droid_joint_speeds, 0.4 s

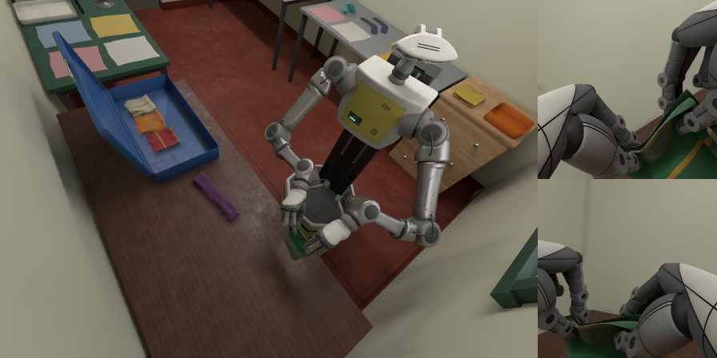R joints 43 15 -50 100 -16 -54 90, 704 108 979, 50 59 -64, 83 -11 55, 2, tips 17 42 133, 25 59 134, 6 62 134, -11 46 63. L joints 35 42 -37 117 4 -64 56, 715 182 978, 53 -10 -84, -83 11 -54, 0, tips 17 -40 135, 26 -54 136, 8 -54 136, -11 -47 60. Torso joints 677. Base. Camera 1056 170 1776, -46 -29 -84, -69 71 14

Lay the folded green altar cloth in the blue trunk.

[0.13, 0.04, 0.04, 0.06, 0.19, -0.12, -0.05, 0.99, 0.000, 0.000, 0.000, 0.000, 0.000, 0.000, 0.000, 0.000, 0.000, 0.000, 0.000, 0.000, 0.17, 0.05, 0.00, 0.01, 0.18, -0.12, 0.00, 1.00, 0.000, 0.000, 0.000, 0.000, 0.000, 0.000, 0.000, 0.000, 0.000, 0.000, 0.000, 0.000, -0.001, 0.000, 0.000, 0.000]
